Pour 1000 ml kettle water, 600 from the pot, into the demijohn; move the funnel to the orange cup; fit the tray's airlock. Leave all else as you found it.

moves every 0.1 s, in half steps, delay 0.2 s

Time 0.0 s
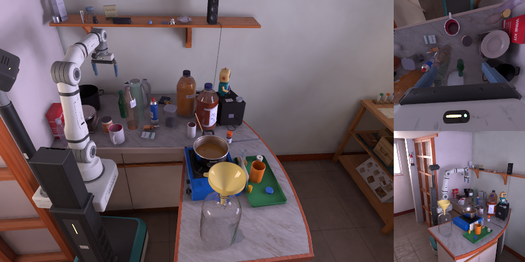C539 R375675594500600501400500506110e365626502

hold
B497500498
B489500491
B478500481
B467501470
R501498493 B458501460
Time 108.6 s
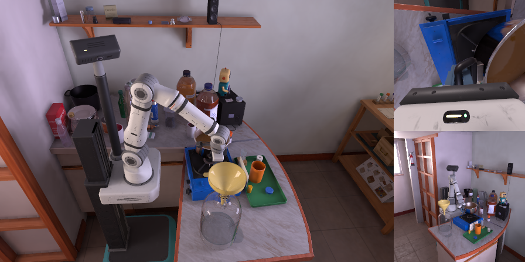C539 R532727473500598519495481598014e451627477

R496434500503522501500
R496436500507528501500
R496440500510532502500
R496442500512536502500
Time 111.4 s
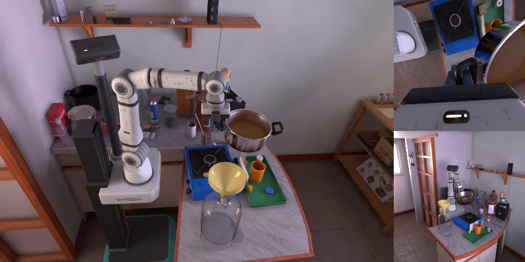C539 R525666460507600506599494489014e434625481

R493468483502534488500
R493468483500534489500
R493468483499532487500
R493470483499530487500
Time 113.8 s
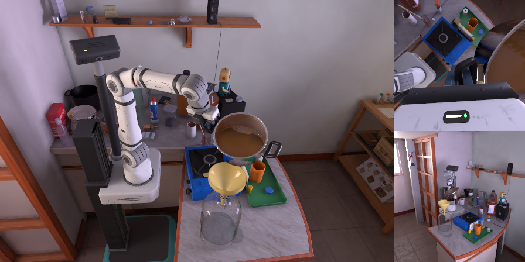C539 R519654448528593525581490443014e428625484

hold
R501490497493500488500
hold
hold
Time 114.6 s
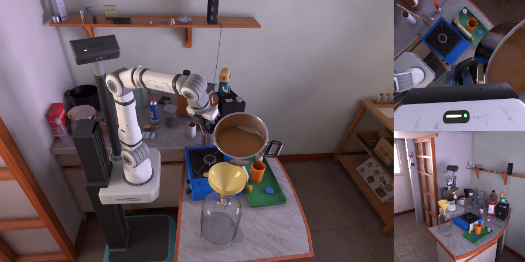C539 R519654448529593524581490443014e428625484

hold
hold
hold
hold
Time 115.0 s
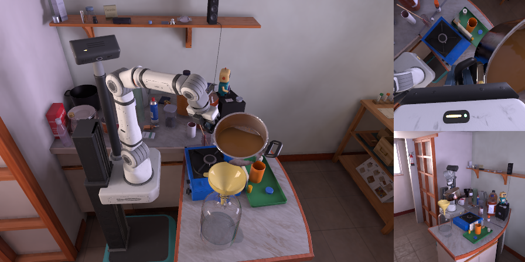C539 R519654448529593524581490443014e428625484

hold
hold
hold
hold
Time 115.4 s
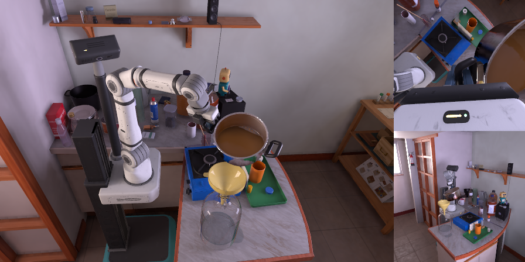C539 R519654448529593524581490443014e428625484

hold
hold
hold
hold
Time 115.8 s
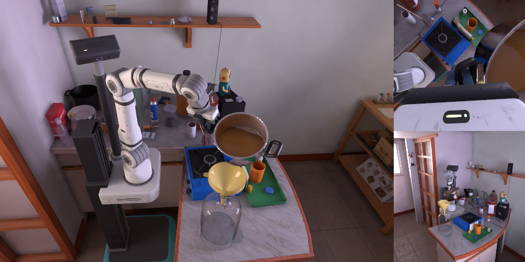C539 R519654448529593524581490443014e428625484

hold
R498490496496500486500
R499488494500500485500
R500486491502500484500
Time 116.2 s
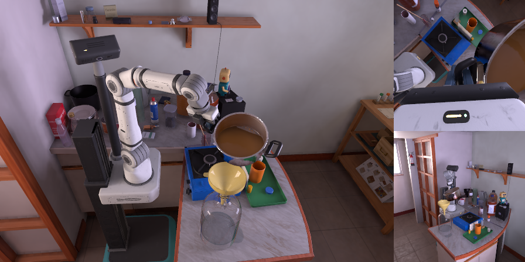C539 R519654448529592525581490443014e428625484

R503486492502500484500
R504486494504500483500
R504486494504500483500
R506488493502500484500
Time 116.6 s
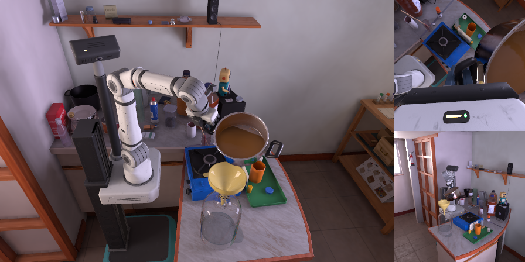C539 R519653447533589531581490443014e429625483

R506488493501500482500
R504486494501500482500
R500486496504500483500
R498486496504500483500
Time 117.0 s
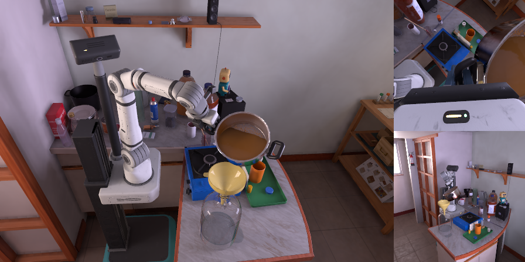C539 R520652446537585537581489442014e430625483

R499488498502502484500
R500488500500502485500
R500490500499500487500
R500492500
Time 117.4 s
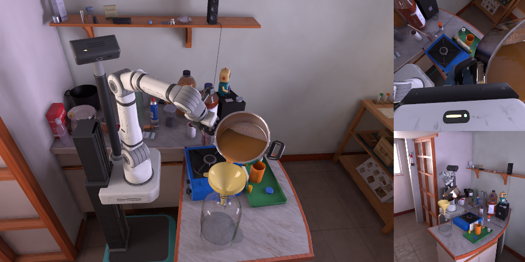C539 R520652446541581542580490441014e430625482

R502492499495500489500
R501490502494500487500
hold
R500490500494500487500
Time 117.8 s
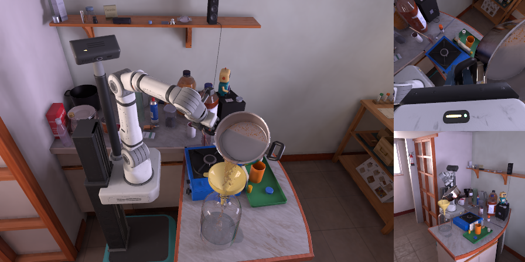C539 R521652446541580543580491441014e430625482

R500490500497500488500
hold
R500492500495500489500
R501492502494500487500
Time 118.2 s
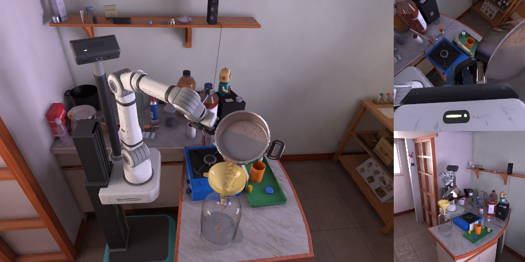C539 R521651446542579545580491441014e430625482

R501490502
R500490500497500488500
hold
R500492500
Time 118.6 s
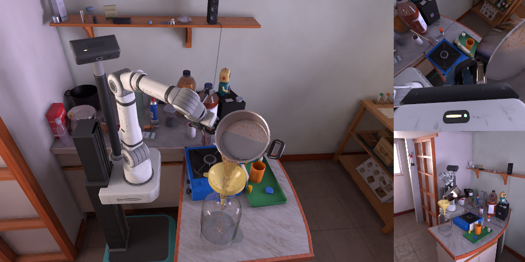C539 R521651447543578545580490441014e430625482

R501492502495500489500
hold
R500492500497500488500
R500490500497500488500
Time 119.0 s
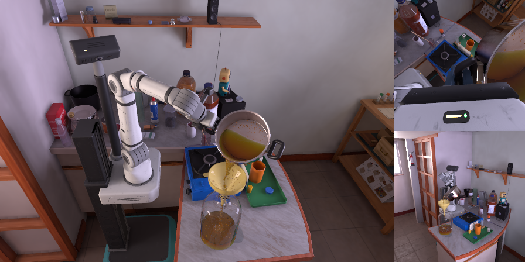C539 R521651447543577547580491441014e430625482

hold
R500492500495500489500
R500492500497500488500
R500492500
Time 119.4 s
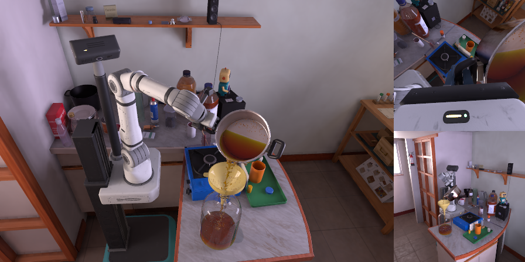C539 R522651448544576548580491441014e430625482

R500492500497500488500
hold
R500492500
R500492500496500491500
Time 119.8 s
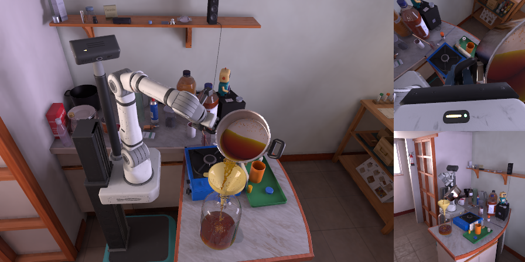C539 R522651448545574549580491441014e430625483

R500492500498500490500
R500494500497500488500
R500494500497500488500
R500492500497500488500
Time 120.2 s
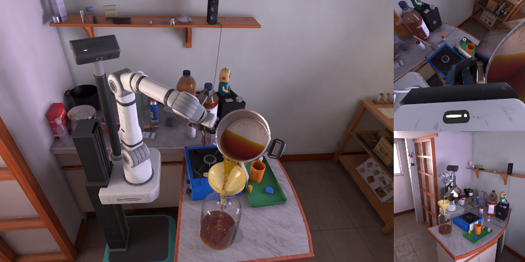C539 R522651448546573550580491440014e430625482

R500494500
R500494500498500490500
R498494501498500490500
R500492500497500488500
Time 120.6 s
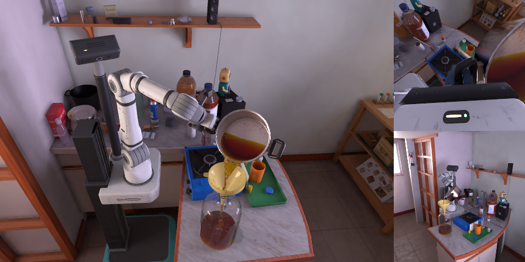C539 R522651449546572552580491440014e430625483

R500494500497500488500
hold
R500494500498500490500
R500492500498500490500
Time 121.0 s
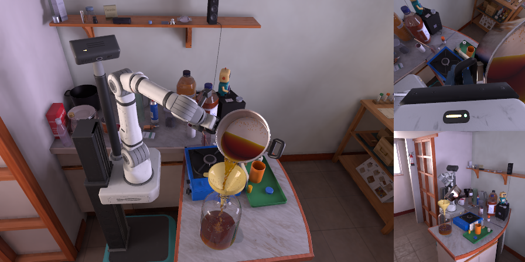C539 R522651449548570553580491440014e430625483

R500492500498500490500
R499492498497500488500
R499494498497500488500
R499492498498500490500
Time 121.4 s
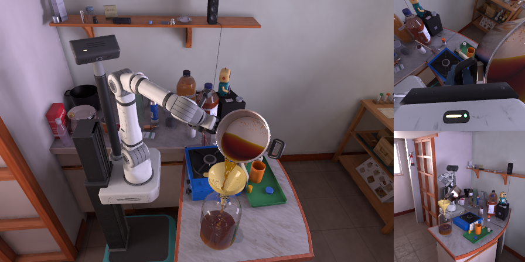C539 R522651449548569555580491440014e430625483

R499492498498500490500
R498492496498500490500
R497494497498500490500
R497494497498500490500
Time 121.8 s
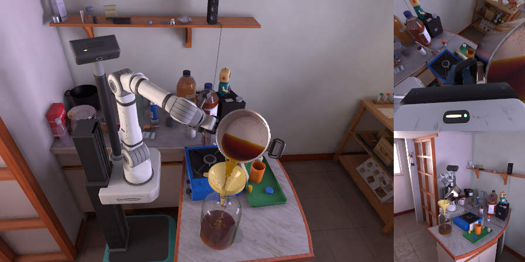C539 R523651449549567556580491440014e430625482

R499492498500500489500
R499492498
R499492498498500490500
R499494498498500490500
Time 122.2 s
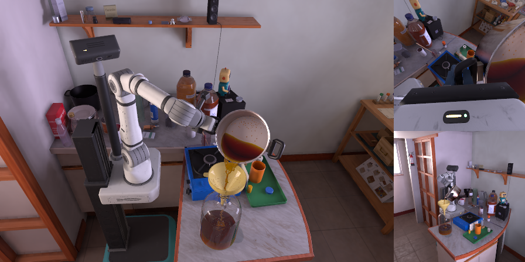C539 R522651449550565557579492440014e430625482

R497492499499500487500
R497492497500500489500
hold
R498494496498500490500
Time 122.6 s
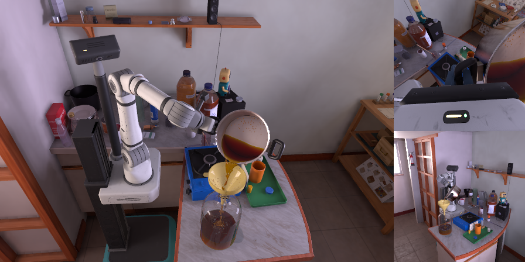C539 R522650449551562559579492440013e430625482

R500494496500500489500
R497492497500500489500
R497492499500500489500
R499492498500500489500
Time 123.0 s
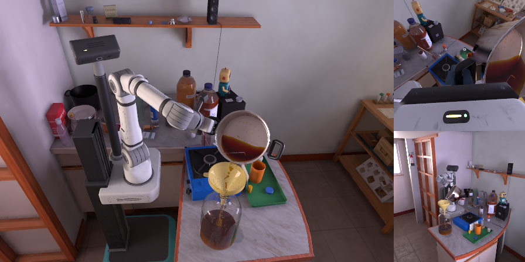C539 R522650448552561560579492439014e431625482

R499494498500500491500
R498494496500500491500
R497494497500500489500
R497492499500500489500
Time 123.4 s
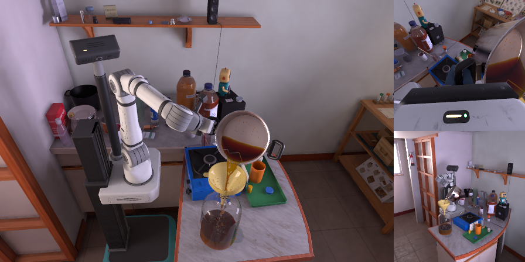C539 R522650448553558562579493439014e431625482

R497492499500500489500
R498494496502500490500
R498494496502500490500
hold
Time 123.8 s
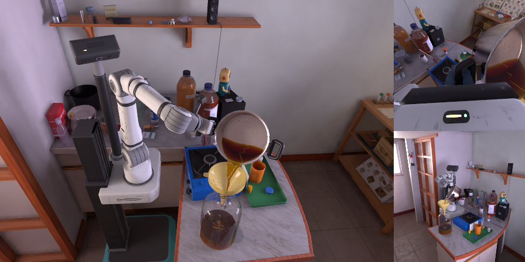C539 R521650448554555563579492439014e431625482

R499494498498500490500
R497494499
hold
hold
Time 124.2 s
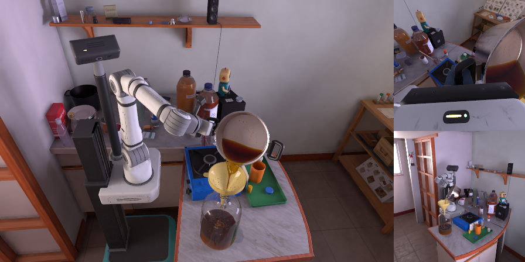C539 R521650447555554564579493439014e431625481

hold
hold
hold
hold
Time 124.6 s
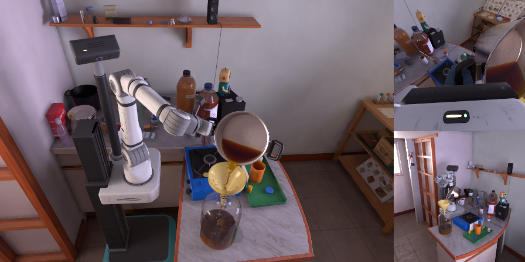C539 R521649447555554564579493439014e431625481

hold
hold
hold
hold
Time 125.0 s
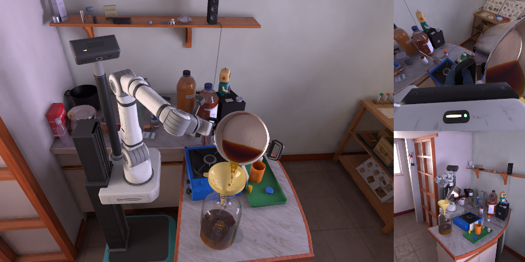C539 R521649447555554564579493439014e431625481

hold
hold
hold
hold
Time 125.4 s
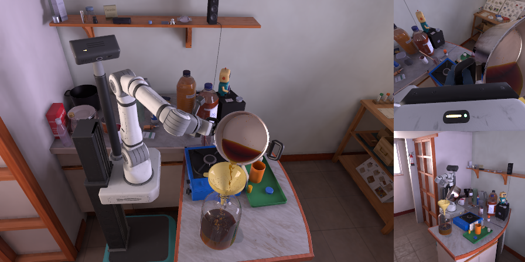C539 R521649447555554564579493439014e431625481

hold
hold
hold
hold
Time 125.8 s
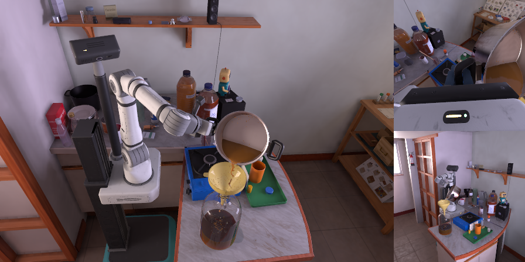C539 R521649447555554564579493439014e431625481

hold
hold
hold
hold
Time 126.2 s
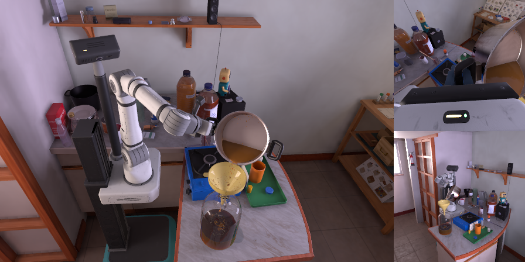C539 R521649447555554564579493439014e431625481

hold
hold
hold
hold
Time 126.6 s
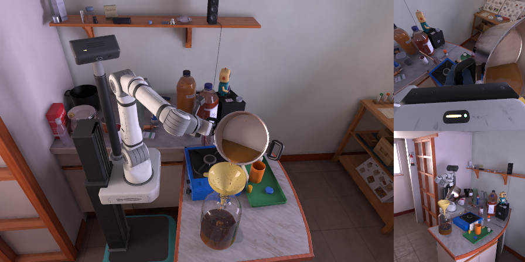C539 R521649447555554564579493439014e431625481

hold
hold
hold
hold
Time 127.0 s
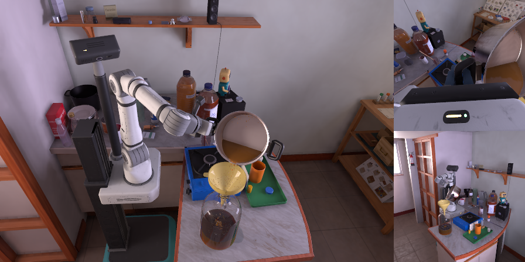C539 R521649447555554564579493439014e431625481

hold
hold
hold
hold
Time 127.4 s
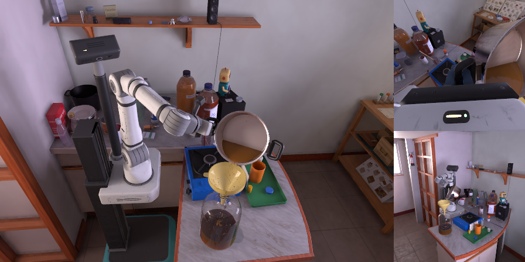C539 R521649447555554564579492439014e431625481

hold
hold
hold
hold
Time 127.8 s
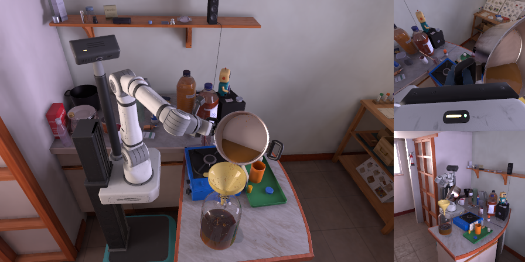C539 R521649447555554564579492439014e431625481

hold
hold
hold
hold
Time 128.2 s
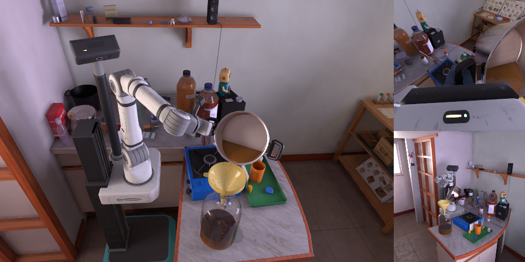C539 R521649447555554564579492439014e431625481

hold
hold
hold
hold
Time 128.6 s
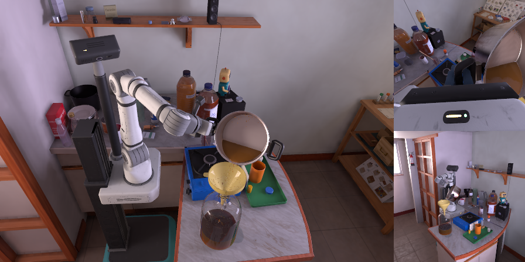C539 R521649447555554564579492439014e431625481

hold
hold
hold
hold
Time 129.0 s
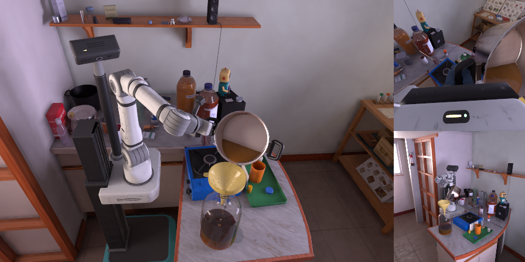C539 R521649447555554564579492439014e431625481

hold
hold
hold
hold
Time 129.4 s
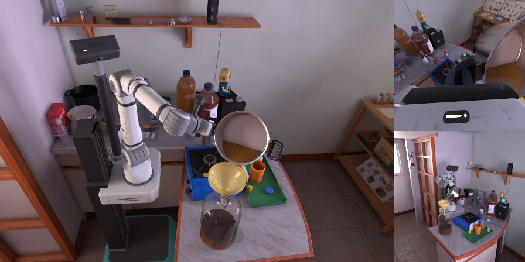C539 R521649447555554564579492439014e431625481

hold
hold
hold
hold
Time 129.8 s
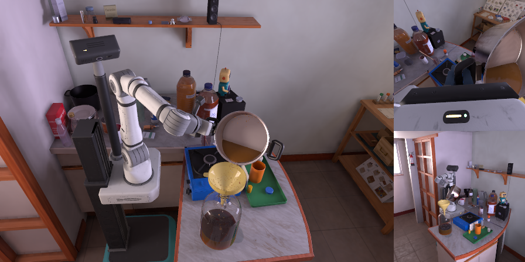C539 R521649447555554564579492439014e431625481

hold
hold
hold
hold
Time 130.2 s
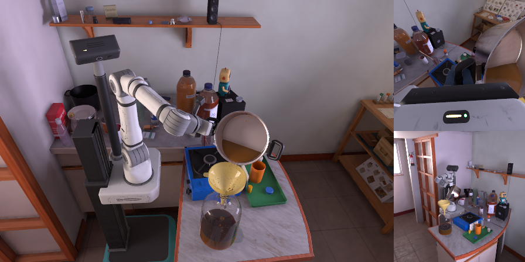C539 R521649447555554564579492439014e431625481

hold
hold
hold
hold
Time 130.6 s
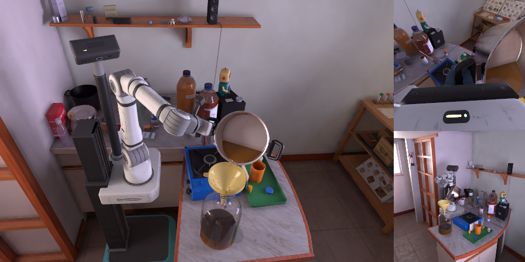C539 R521649447555554564579492439014e431625481

hold
hold
hold
hold
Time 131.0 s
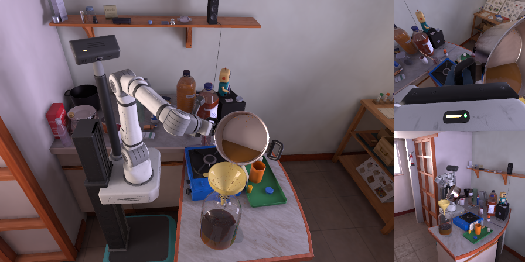C539 R521649447555554564579492439014e431625481

hold
hold
hold
hold
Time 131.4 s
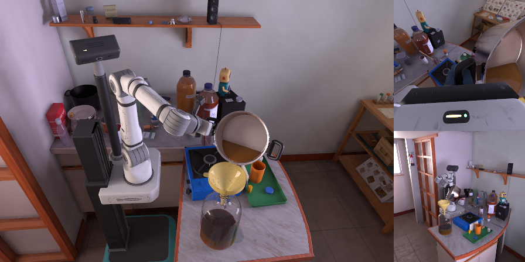C539 R521649447555554564579492439014e431625481

hold
hold
hold
hold
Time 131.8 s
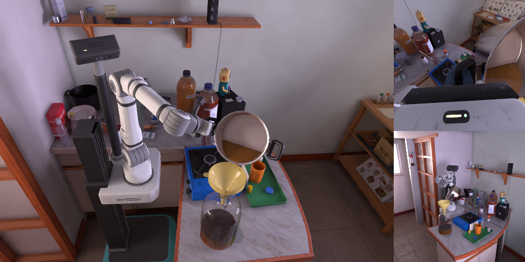C539 R521649447555554564579492439014e431625481

hold
hold
hold
hold
